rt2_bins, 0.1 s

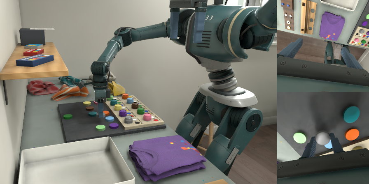R 504 -143 779, 0 0 -100, -21 -98 0, 40. L 367 303 1161, 0 0 -100, 0 -100 0, 110. Base. Camera 739 903 1213, -35 -89 -30, -93 36 2

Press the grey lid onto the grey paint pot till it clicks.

0 115 137 133 128 128 128 188 128 128 128 128 128 128 0 128 128 128
